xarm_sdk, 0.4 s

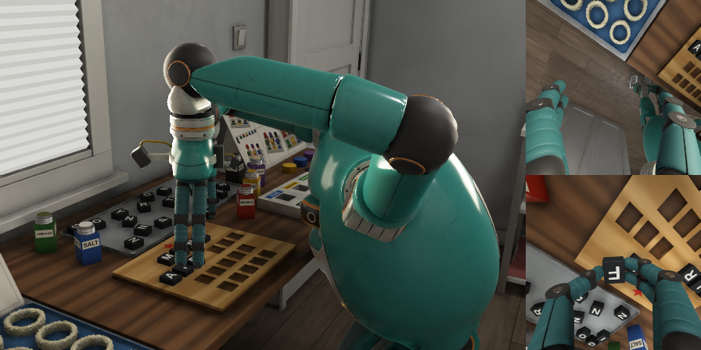R 400 -115 80, 0 0 -100, -20 98 0, 25, tips 0 -21 145, 12 22 146, -12 22 146. L 372 402 258, 0 0 -100, 0 -100 0, 126, tips 0 75 145, 12 -74 147, -12 -74 147. Base. Camera 293 1153 606, -2 -95 -32, -100 2 2
right.set_servo_cartesian([400.2, -115.2, 79.6, 179.8, -0.1, -168.2])
right.set_gripper_position(170)
right.move_thumb(0.0, -20.6, 145.0)
right.move_index(11.5, 21.8, 146.4)
right.move_middle(-11.5, 21.9, 146.2)
left.set_servo_cartesian([371.8, 402.5, 257.6, 180.0, 0.0, 0.0])
left.set_gripper_position(850)
left.move_thumb(0.0, 75.1, 145.4)
left.move_index(11.5, -74.1, 146.5)
left.move_middle(-11.5, -74.1, 146.5)
base.move(0.0, 0.0, 0.0)

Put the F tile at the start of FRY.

right.set_servo_cartesian([370.2, -43.5, 77.0, 179.7, -0.1, -202.7])
right.set_gripper_position(72)
right.move_thumb(0.0, -11.0, 141.8)
right.move_index(11.5, 13.6, 144.2)
right.move_middle(-11.5, 14.0, 144.2)
left.set_servo_cartesian([371.8, 402.5, 257.6, 179.9, 0.0, 0.0])
